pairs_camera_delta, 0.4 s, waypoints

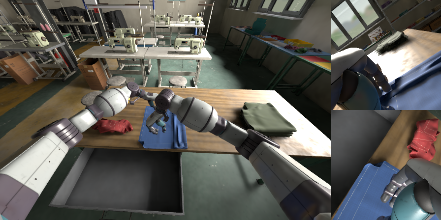R -36 134 706, 34 68 65, -94 19 29, 29, tips 22 33 153, 30 83 155, 6 83 155. L -35 -14 852, 41 64 65, -91 28 29, 29, tips 21 -33 153, 30 -83 154, 6 -83 154. Base. Head 0 45. Camera 1471, 0 -71 -71

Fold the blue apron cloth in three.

R: position x=-11 y=+4 z=-15 rotation rx=+4.0 ry=+15.0 rz=+21.4 grip=+16 thumb thumb_x=+0 thumb_y=-8 thumb_z=+0 index index_x=+0 index_y=+8 index_z=+0 middle middle_x=+0 middle_y=+8 middle_z=+0 | L: position x=-22 y=-13 z=+9 rotation rx=+0.1 ry=-1.2 rz=+6.5 grip=+6 thumb thumb_x=+0 thumb_y=+3 thumb_z=+0 index index_x=+0 index_y=-4 index_z=+0 middle middle_x=+0 middle_y=-4 middle_z=+0 | base forward=+0 left=+0 turn_left=+0.0
